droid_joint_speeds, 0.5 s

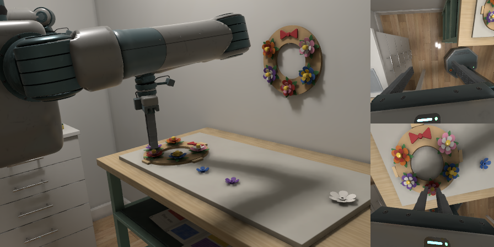R joints 94 12 -101 113 -91 79 -52, 470 33 76, 0 -1 -100, -46 -89 0, 27. L joints 17 113 -5 129 115 -86 34, 353 475 274, 0 0 -100, 0 -100 0, 128. Torso joints 680. Base. Camera -174 -881 401, 64 73 -23, 74 -67 -9

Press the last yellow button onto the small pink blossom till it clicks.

[0.10, 0.05, 0.11, -0.44, 0.19, 0.13, -0.50, 0.15, 0.00, 0.00, 0.00, 0.00, 0.00, 0.00, 0.00, 0.00, 0.001, 0.000, 0.000, 0.000]
